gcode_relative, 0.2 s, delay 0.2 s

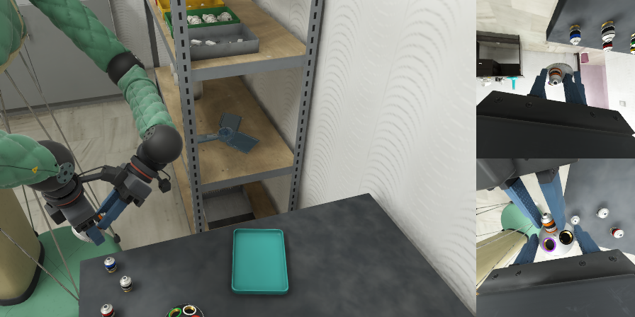R 351 -465 110, 8 20 -98, 51 -85 -13, 70. L 374 -445 109, -70 -42 -57, 35 -91 23, 33. Camera 567 -1054 717, 14 78 -62, 98 -18 0

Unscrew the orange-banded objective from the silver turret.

T1 G91 G1 X0.0 Y0.0 Z0.0 A0.0 B0.0 C0.0 S59.4
T2 G91 G1 X0.2 Y-0.5 Z0.0 A-14.4 B-10.7 C-11.3 S32.7
